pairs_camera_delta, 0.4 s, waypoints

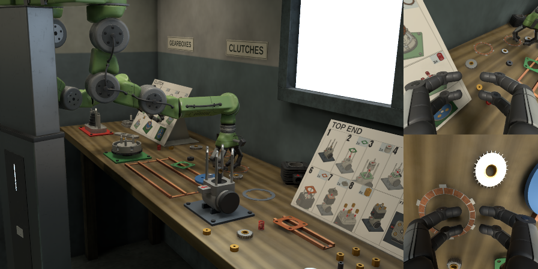R 97 134 1762, -1 97 23, -73 15 -67, 28, tips 18 -22 130, 18 22 131, -18 22 131, -18 -22 130. L -167 -76 2082, 79 62 0, -17 22 -96, 28, tips 19 22 131, 18 -22 131, -18 -23 130, -18 22 131. Base. Camera 548, 1 -97 -23

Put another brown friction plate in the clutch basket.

R: position x=-1 y=+17 z=+6 rotation rx=+0.1 ry=+0.0 rz=-0.2 grip=+1 thumb thumb_x=+0 thumb_y=+0 thumb_z=+0 index index_x=+0 index_y=+0 index_z=-1 middle middle_x=+0 middle_y=+0 middle_z=-1 ring ring_x=+0 ring_y=+1 ring_z=+0 | L: position x=-1 y=+0 z=+0 grip=+1 thumb thumb_x=+0 thumb_y=+0 thumb_z=+0 index index_x=+0 index_y=+0 index_z=+1 middle middle_x=+0 middle_y=+0 middle_z=+0 ring ring_x=+0 ring_y=+0 ring_z=+0 | base forward=+0 left=+0 turn_left=+0.0
